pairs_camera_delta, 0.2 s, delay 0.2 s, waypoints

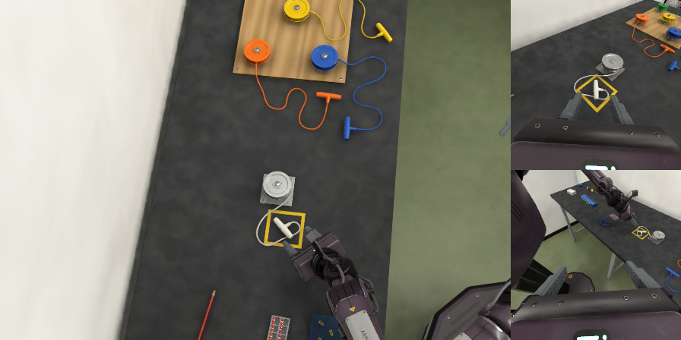R 571 -46 1673, -51 78 37, -73 -62 29, 110. L 100 161 1856, -40 -31 86, 83 -53 19, 52. Camera 1854, -5 -40 -91

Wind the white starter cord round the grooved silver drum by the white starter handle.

R: position x=+1 y=+0 z=+0 rotation rx=+0.1 ry=+0.0 rz=+0.1 | L: position x=+32 y=+26 z=-61 rotation rx=+0.1 ry=+0.0 rz=+0.0 grip=+4
